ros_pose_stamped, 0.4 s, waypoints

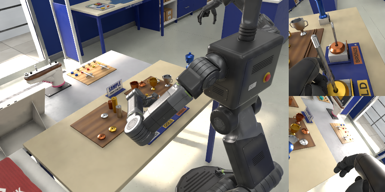R 519 -397 376, 1 0 -100, 71 71 0, 69, tips 15 5 124, 23 89 126, 7 88 126, -10 40 66, -21 39 60. L 307 189 42, -38 -20 -90, -50 87 1, 29, tips 16 -17 107, 16 -77 108, 6 -45 63, -10 -42 56, -22 -41 51. Base. Camera -517 865 926, 67 -47 -58, -60 -80 -6
right_pose: {position: {x: 0.5192, y: -0.3972, z: 0.3762}, orientation: {x: 0.383, y: 0.924, z: 0.000, w: 0.003}}
right_gripper: {position: 0.0690}
right_thumb: {thumb_x: 0.0148, thumb_y: 0.0046, thumb_z: 0.1243}
right_index: {index_x: 0.0235, index_y: 0.0887, index_z: 0.1256}
right_middle: {middle_x: 0.0066, middle_y: 0.0885, middle_z: 0.1255}
right_ring: {ring_x: -0.0097, ring_y: 0.0405, ring_z: 0.0656}
right_little: {little_x: -0.0214, little_y: 0.0387, little_z: 0.0599}
left_pose: {position: {x: 0.3074, y: 0.1893, z: 0.0417}, orientation: {x: 0.253, y: -0.942, z: 0.050, w: 0.213}}
left_gripper: {position: 0.0287}
left_thumb: {thumb_x: 0.0161, thumb_y: -0.0172, thumb_z: 0.1074}
left_index: {index_x: 0.0161, index_y: -0.0774, index_z: 0.1076}
left_middle: {middle_x: 0.0064, middle_y: -0.0445, middle_z: 0.0629}
left_ring: {ring_x: -0.0096, ring_y: -0.0418, ring_z: 0.0562}
left_little: {little_x: -0.0219, little_y: -0.0412, little_z: 0.0507}
base: {forward: 0.0000, left: 0.0000, turn_left: 0.000}

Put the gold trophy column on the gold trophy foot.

right_pose: {position: {x: 0.5193, y: -0.3971, z: 0.3761}, orientation: {x: 0.383, y: 0.924, z: 0.000, w: 0.003}}
right_gripper: {position: 0.0692}
right_thumb: {thumb_x: 0.0148, thumb_y: 0.0042, thumb_z: 0.1244}
right_index: {index_x: 0.0235, index_y: 0.0886, index_z: 0.1256}
right_middle: {middle_x: 0.0066, middle_y: 0.0883, middle_z: 0.1255}
right_ring: {ring_x: -0.0097, ring_y: 0.0405, ring_z: 0.0655}
right_little: {little_x: -0.0212, little_y: 0.0387, little_z: 0.0599}
left_pose: {position: {x: 0.3081, y: 0.1889, z: 0.0480}, orientation: {x: 0.253, y: -0.942, z: 0.050, w: 0.214}}
left_gripper: {position: 0.0343}
left_thumb: {thumb_x: 0.0153, thumb_y: -0.0132, thumb_z: 0.1106}
left_index: {index_x: 0.0153, index_y: -0.0811, index_z: 0.1114}
left_middle: {middle_x: 0.0064, middle_y: -0.0437, middle_z: 0.0718}
left_ring: {ring_x: -0.0096, ring_y: -0.0405, ring_z: 0.0626}
left_little: {little_x: -0.0209, little_y: -0.0392, little_z: 0.0557}
base: {forward: 0.0000, left: 0.0001, turn_left: 0.000}
